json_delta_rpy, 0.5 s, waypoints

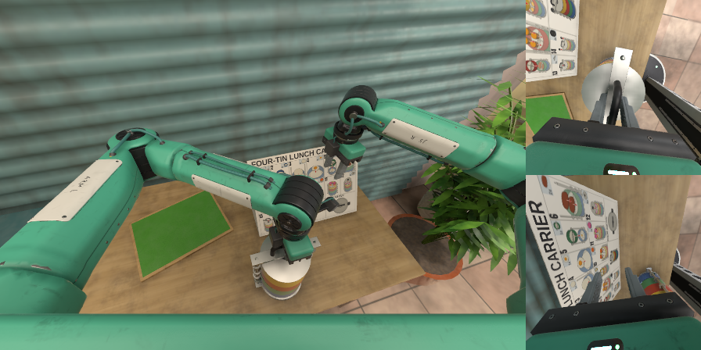R 547 -216 282, 0 0 -100, -93 -38 0, 43. L 321 -61 232, 0 0 -100, -96 -27 0, 25. Base. Head 0 48. Camera 135 -2 716, 67 0 -74, 0 -100 0

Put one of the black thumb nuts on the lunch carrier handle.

{"right": {"position": {"x": 0.2, "y": 0.4, "z": 0.6}, "rotation": {"roll": 0.4, "pitch": 0.3, "yaw": 0.0}}, "left": {"position": {"x": 0.0, "y": 0.0, "z": 8.0}, "grip": 0.33}, "base": {"forward": 0.1, "left": 0.3, "turn_left": -0.1}}
